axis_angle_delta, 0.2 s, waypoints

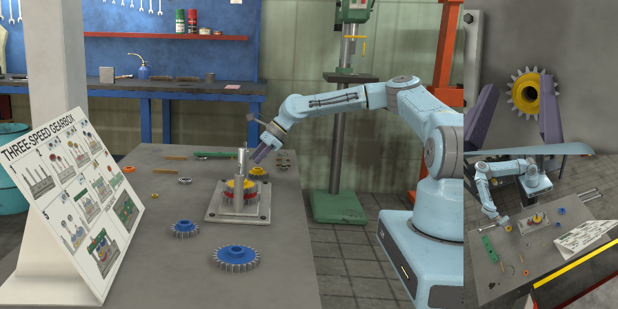R 497 -441 63, 62 16 -76, 24 -97 -1, 46. Base. Camera 486 965 448, 6 -96 -26, -100 -7 2

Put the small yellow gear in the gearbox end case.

position: -0.7 -0.1 -1.9
base: 0.0 0.0 0.0
